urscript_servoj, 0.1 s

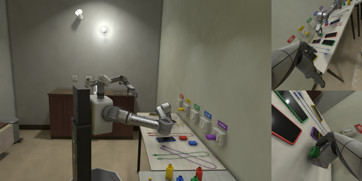R joints 65 54 -58 110 59 -61 6, 709 -138 31, 30 -17 -94, 51 86 0, 38, tips 14 26 134, 25 80 135, 8 79 136, -11 45 61. L joints 53 95 -27 112 125 -69 -24, 543 370 201, 4 -7 -100, -49 87 -9, 104, tips 9 10 133, 25 -112 135, 6 -113 135, -11 -113 131. Torso joints 512. Base. Camera -423 -1481 690, 47 86 -19, 88 -48 4
servoj([1.1297, 0.9361, -1.0119, 1.9208, 1.0241, -1.0627, 0.1070]) # right
rq_move(163) # right
set_thumb([0.014, 0.026, 0.134]) # right
set_index([0.025, 0.080, 0.135]) # right
set_middle([0.008, 0.079, 0.136]) # right
set_ring([-0.011, 0.045, 0.061]) # right
servoj([0.9314, 1.6615, -0.4795, 1.9532, 2.1850, -1.2007, -0.4247]) # left
rq_move(0) # left
set_thumb([0.009, 0.010, 0.133]) # left
set_index([0.025, -0.112, 0.135]) # left
set_middle([0.006, -0.113, 0.135]) # left
set_ring([-0.011, -0.113, 0.131]) # left
set_torso([0.512])
set_base([0.000, 0.000, 0.0000])

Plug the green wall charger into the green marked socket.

servoj([1.1724, 0.9952, -0.9731, 1.9058, 1.1479, -1.0720, 0.0201]) # right
rq_move(198) # right
set_thumb([0.016, 0.057, 0.123]) # right
set_index([0.024, 0.071, 0.133]) # right
set_middle([0.006, 0.055, 0.127]) # right
set_ring([-0.011, 0.046, 0.060]) # right
servoj([0.9313, 1.6626, -0.4791, 1.9547, 2.1852, -1.1999, -0.4243]) # left
set_base([0.000, 0.000, 0.0001])
